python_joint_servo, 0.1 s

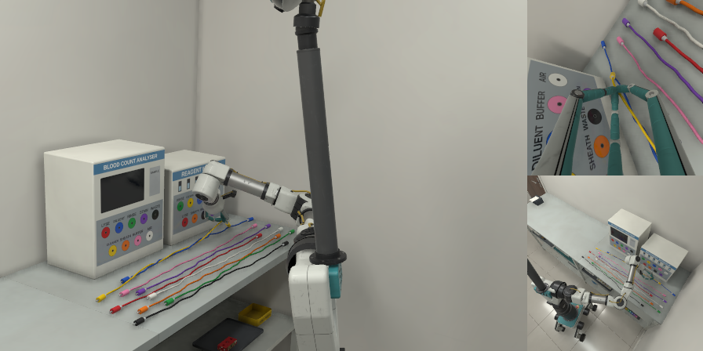R joints 83 86 -56 89 -146 104 80, 477 -796 972, -3 -79 -61, 2 61 -79, 0, tips 0 -2 201, 5 4 201, -6 3 201. Torso joints 221. Base. Camera -2 1280 1660, 15 -96 -23, -98 -17 6
arm.servo_j([1.443, 1.496, -0.986, 1.554, -2.549, 1.814, 1.388])
arm.gripper.move(0.000)
arm.move_thumb(0.000, -0.002, 0.201)
arm.move_index(0.005, 0.004, 0.201)
arm.move_middle(-0.006, 0.003, 0.201)
torso.move(0.221)
base.move(0.000, 0.000, 0.000)

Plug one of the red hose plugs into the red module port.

arm.servo_j([1.434, 1.470, -0.988, 1.548, -2.573, 1.925, 1.488])
arm.gripper.move(0.017)
arm.move_thumb(0.000, 0.013, 0.194)
arm.move_index(-0.014, -0.008, 0.192)
arm.move_middle(0.013, -0.007, 0.192)
